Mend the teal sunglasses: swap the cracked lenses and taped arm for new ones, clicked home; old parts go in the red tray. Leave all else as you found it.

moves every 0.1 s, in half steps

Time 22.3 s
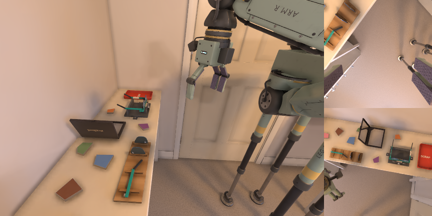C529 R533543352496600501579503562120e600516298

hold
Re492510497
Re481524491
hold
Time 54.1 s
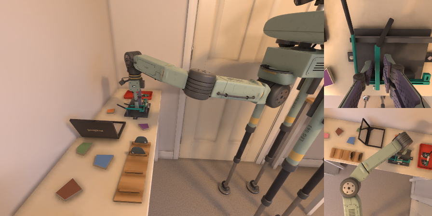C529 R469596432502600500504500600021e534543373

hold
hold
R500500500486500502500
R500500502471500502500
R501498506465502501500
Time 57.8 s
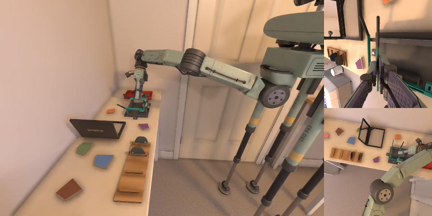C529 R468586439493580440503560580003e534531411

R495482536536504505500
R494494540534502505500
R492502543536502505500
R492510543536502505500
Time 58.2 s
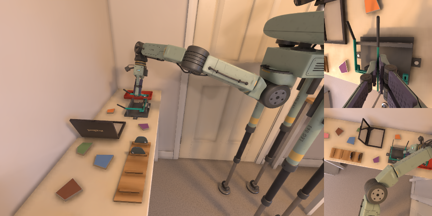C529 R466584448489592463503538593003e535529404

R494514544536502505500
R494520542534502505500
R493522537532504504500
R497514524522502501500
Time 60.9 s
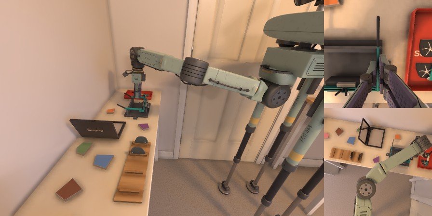C529 R465593457493600501504500600003e532536393

R500484502489500509500
R500474502486502510500
R500472500488502510500
R500482502493500507500
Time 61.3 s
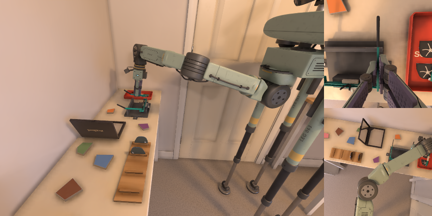C529 R465589458487599492505508600003e533532395

R500494500
hold
hold
R500514500
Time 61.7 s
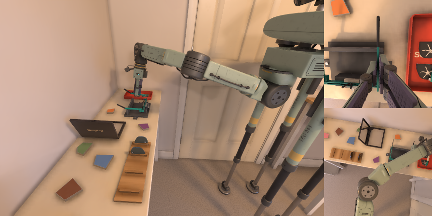C529 R465588458485599491504510599003e533532395

R500524500
R500524498
R500514500
R499506504
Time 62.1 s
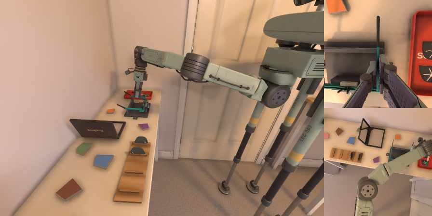C529 R465593458486599491505510599003e533533395

R501504506
R503504505504500501500
R506504501508500499500
R503506494511498491500
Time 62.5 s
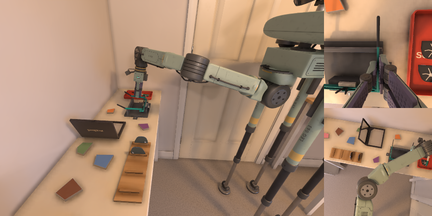C529 R465593458486599494505507600003e533534393

R499508496514500486500
R498508498510500489500
hold
hold
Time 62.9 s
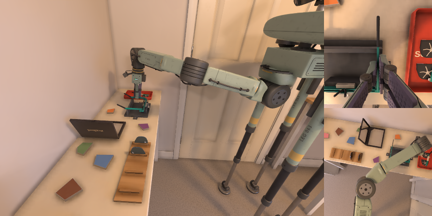C529 R465594457492600500504500600003e532536392

R502500500500500500510
R500500500500500500508
R500500500
hold
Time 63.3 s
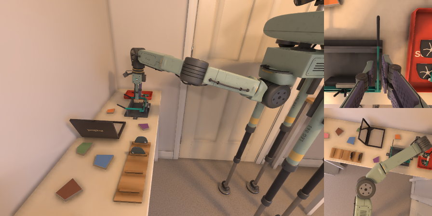C529 R465594458492600500504500600014e532536392

R502500498500500498500
R512496500501500496500
R522494499499500494500
R531496498499500492500
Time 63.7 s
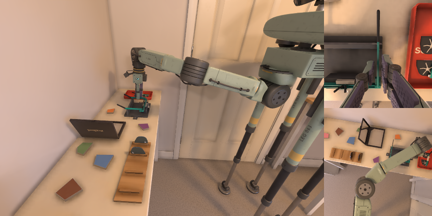C529 R468594457495600500504500600014e532536391

R535502499499500490500
R524504499
hold
R500500500500500498500
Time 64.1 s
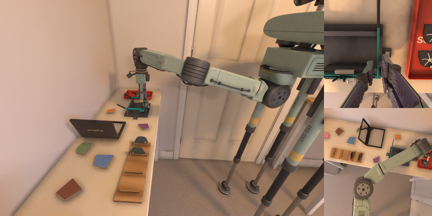C529 R472594457499600500504500600014e533536390

R498500500500500498486
hold
hold
hold
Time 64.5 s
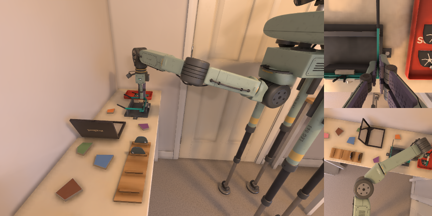C529 R472594457500600500504500600004e533536390

hold
hold
hold
hold
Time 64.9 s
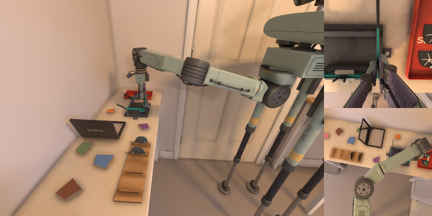C529 R472594457500600500504500600003e533536390

hold
hold
R500506500
R500510500
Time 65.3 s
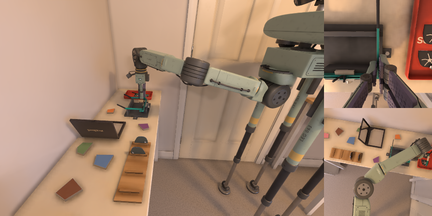C529 R472594457500600500504500600003e533536390

R500516500
R500522500
R500526500
R500530498
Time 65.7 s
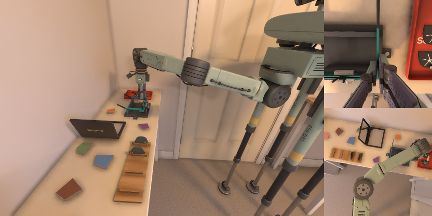C529 R472594457499600500504500600003e533536390

hold
hold
R500516498
R500502500
R500498498
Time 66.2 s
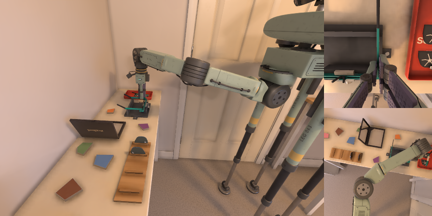C529 R472594457499600500504500600003e533536390

R500496498
hold
hold
R500496500500500498510
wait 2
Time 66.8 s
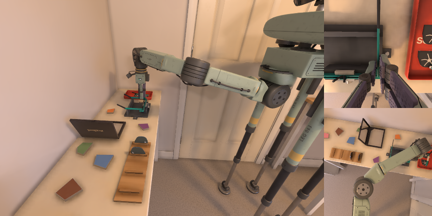C529 R472594457500600500504500600010e533536390

R502500500
hold
R500500500
hold
hold
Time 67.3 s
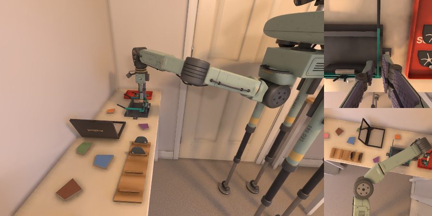C529 R472594457500600500504500600016e533536390

hold
R503470480499500506500
R506440458500500512500
R509436437502500516500
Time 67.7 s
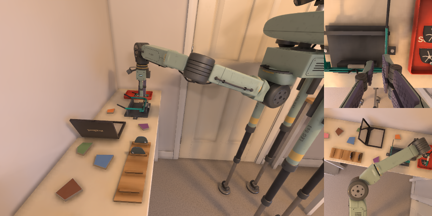C529 R473585451494600500504500600016e535532385

R513456423501500518500
R513478409499500518500e537490394
R514486401501500520500e542502389
R515494395501500520500e554500386
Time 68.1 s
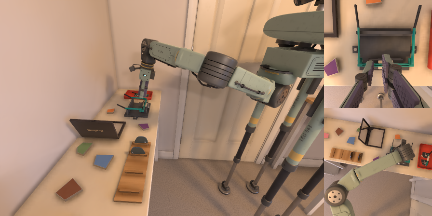C529 R476581431478598501504500600016e543527363

R515498393501500520500
R515500393501500520500
R515500395501500520500
R517500393499500520500
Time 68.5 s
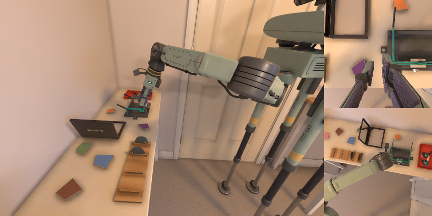C529 R479580409463593502504500600016e558527341

R517502393499500520500
R515502393501500522500
R514504397501500520500
R514510397501500520500
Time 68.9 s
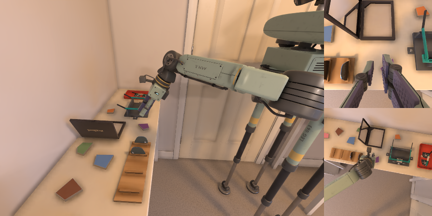C529 R483581386449586502505500600016e578530324

R514520399501500520500
R514532399501500522500
R513536411501500520500
R510524445500500512500
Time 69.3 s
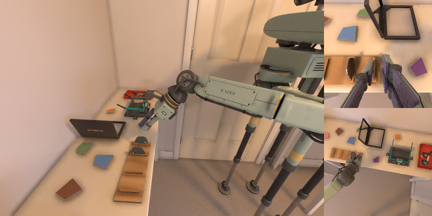C529 R486587366436577503505500600016e598540313

R504508482499500504500
hold
hold
hold
R490524501
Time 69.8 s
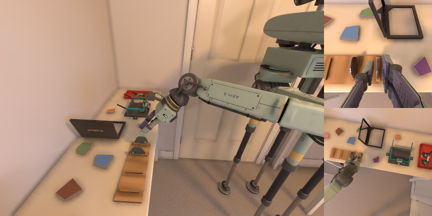C529 R486588365436576503505500600016e600542312

R482546499
R482552499
R488540500
R494522501
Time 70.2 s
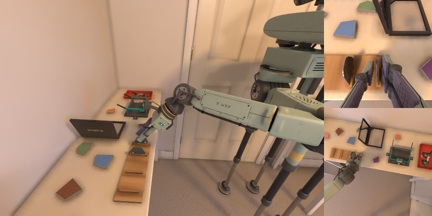C529 R483596365436577503505500600016e596547312

hold
R500500500
R500500500500500500484
hold
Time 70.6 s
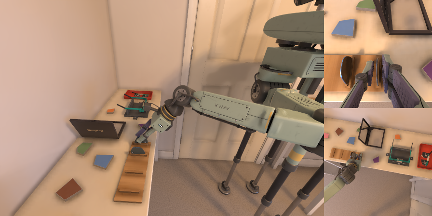C529 R482598365436577503505500600015e596548312

hold
hold
hold
hold
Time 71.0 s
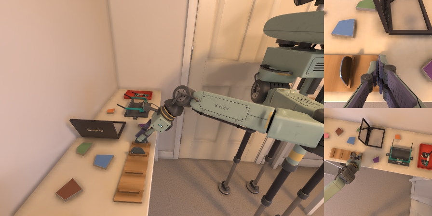C529 R482598365436577503505500600001e596548312

hold
hold
hold
hold
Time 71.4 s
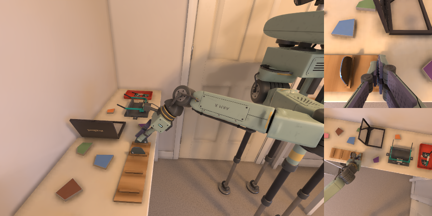C529 R482598365436577503505500600001e596548312

R500482500
R500460500
R502446500
R500444500
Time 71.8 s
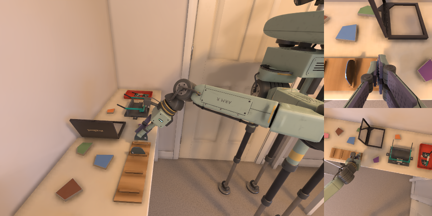C529 R482591365436577503505500600001e597544312

R500462500
R500486500
hold
hold
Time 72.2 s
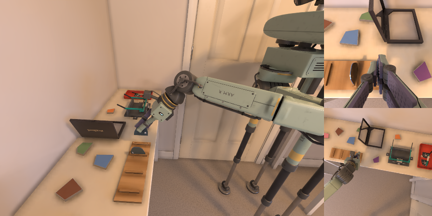C529 R482586365436577503505500600001e597541313

R499486524503486494500
R497472548504472488500
R496470560504466486500
R495474562504466486500
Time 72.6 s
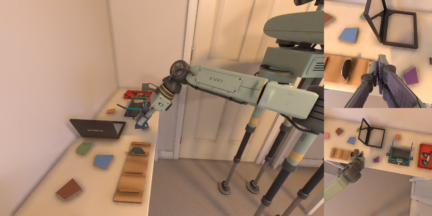C529 R482582373441581495489498599001e587534318

R498482560504466488500
R497488564503466490500
R497494566501466490500e420494553
R497498566501464490500e415506559
